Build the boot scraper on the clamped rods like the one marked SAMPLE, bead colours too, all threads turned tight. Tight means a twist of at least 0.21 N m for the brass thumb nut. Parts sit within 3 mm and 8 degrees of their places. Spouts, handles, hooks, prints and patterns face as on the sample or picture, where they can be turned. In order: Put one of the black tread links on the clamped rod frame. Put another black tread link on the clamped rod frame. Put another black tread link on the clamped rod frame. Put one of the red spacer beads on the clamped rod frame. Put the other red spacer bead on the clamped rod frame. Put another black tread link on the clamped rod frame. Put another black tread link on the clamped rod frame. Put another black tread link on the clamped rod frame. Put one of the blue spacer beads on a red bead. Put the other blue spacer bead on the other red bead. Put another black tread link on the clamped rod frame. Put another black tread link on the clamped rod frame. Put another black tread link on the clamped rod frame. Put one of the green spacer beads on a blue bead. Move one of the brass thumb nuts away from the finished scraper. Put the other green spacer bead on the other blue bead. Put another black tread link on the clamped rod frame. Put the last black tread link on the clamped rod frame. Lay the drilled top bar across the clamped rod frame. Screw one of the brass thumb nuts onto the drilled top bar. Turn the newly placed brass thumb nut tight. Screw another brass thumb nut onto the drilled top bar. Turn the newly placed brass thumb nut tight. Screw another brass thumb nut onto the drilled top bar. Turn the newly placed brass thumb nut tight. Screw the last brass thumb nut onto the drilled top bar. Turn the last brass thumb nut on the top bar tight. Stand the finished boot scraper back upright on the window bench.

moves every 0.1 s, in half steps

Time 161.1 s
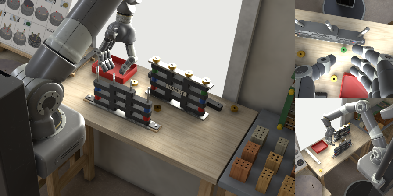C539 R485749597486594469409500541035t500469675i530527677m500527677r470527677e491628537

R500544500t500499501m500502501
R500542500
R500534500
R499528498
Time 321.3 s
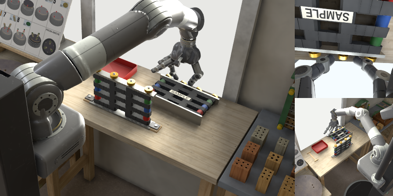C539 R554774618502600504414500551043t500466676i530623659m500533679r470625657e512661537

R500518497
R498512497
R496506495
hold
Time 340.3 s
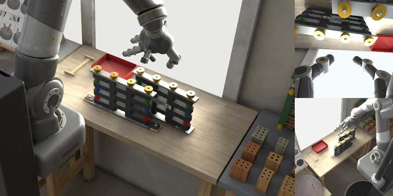C539 R526723577518591538412498548043t500465676i530625657m500532678r470625657e458593503

R501478502481502511500
R503482500481502511500
R503490500
hold
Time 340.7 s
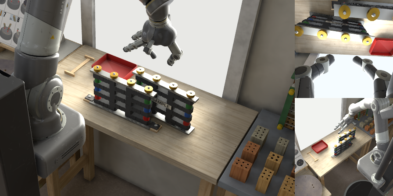C539 R526720577513595528413498549043t500465676i530625657m500532678r470625657e457594507

hold
hold
Rt500498501i500499501m500502501r500499501
Rt500486505i500492507m500515504r500491507
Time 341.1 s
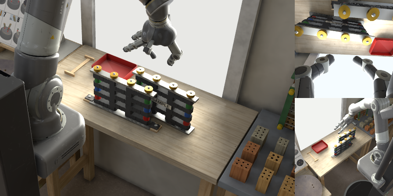C539 R526720577513595528413498549046t500464676i530624657m500533679r470624657e457594507

Rt500464506i500484512m500530504r500480515
Rt500451501i500476516m500547500r500471518
Rt500457496i500474514m500544496r500474514
Rt500474495i500481509
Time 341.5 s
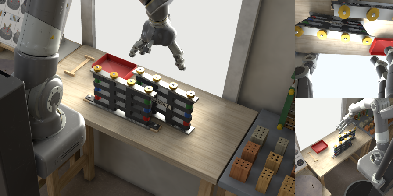C539 R526720577513595528413498549142t500417679i530597675m500583680r470594676e457594507

Rt500486495r500493503
Rt500491497i500496502
Rt500495498
R502500499497504500500t500505499i500491501m500493500r500491501
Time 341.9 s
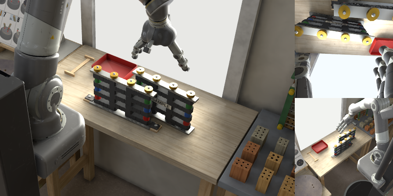C539 R526720577513595528413498549152t500408676i530590678m500589678r470590678e457594507

R502500496496512501500t500512500i500488500m500488500r500487500
R504500495496520501500i500489500m500489500r500488500
R505500494496522501500t500509499i500490499m500490499r500490499
R505500494496524501500t500507499i500489499m500490499r500489499e483504520
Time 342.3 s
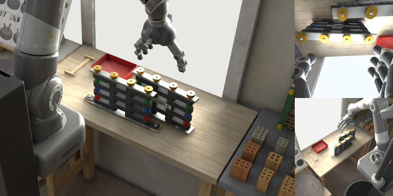C539 R527720575516596523421499562130t500421676i530575678m500574678r470574678e455594509

R504502495496530501500t500507500i500489500m500489500r500489500e477506529
R500502497494532502500t500507500i500488500m500488500r500488500e475508533
R502502496492534503500t500508499i500487500m500488500r500487500e474512539
R505502496494536505500t500508499i500488500m500488500r500488500e473516542
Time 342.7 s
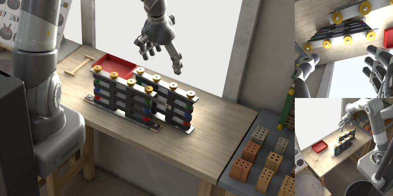C539 R528721574519597514440501580107t500430676i530559678m500560678r470559678e450596516

R505504496495534504500t500509500i500488500m500488500r500488500e475518543
R505504496495534504500t500509500i500488500m500488500r500488500e474520546
R502502496494534505500t500510500i500488500m500488500r500488500
R503502498494534505500t500511500i500488500m500488500r500488500
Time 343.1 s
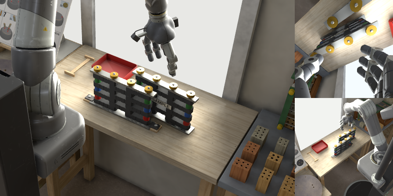C539 R528721573518598505463502593083t500439676i530545678m500545678r470545678e445600525

R505504496496536505500t500511500i500488500m500488500r500488500
R505504496496536505500t500511500i500488500m500488500r500488500
R504502495496534505500t500512500i500495500m500495500r500495500
R503502498498534507500t500512500i500495500m500495500r500495500
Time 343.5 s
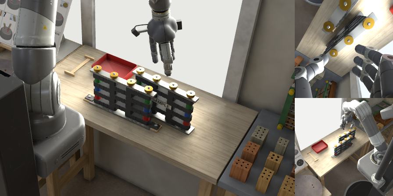C539 R529722572515599498490504599059t500452676i530534678m500534678r470533678e444604532

R502504496498534507500t500512500i500496500m500496500
R506504495498534507500t500512500
R506504495498534507500t500502500i500498500m500498500
R505504496498534507500t500508498i500495499m500495499r500495499
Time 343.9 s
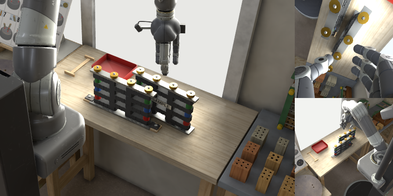C539 R530723571508599493516506598045t500462676i530530678m500530678r470531678e445608538

R504504495500534507500t500505500i500501500m500499500r500499500
R504504495500532507500t500508498i500497499m500497499r500497499
R504504495500530507500t500501500i500502500m500502500r500502500
R505504496499528506500t500500501
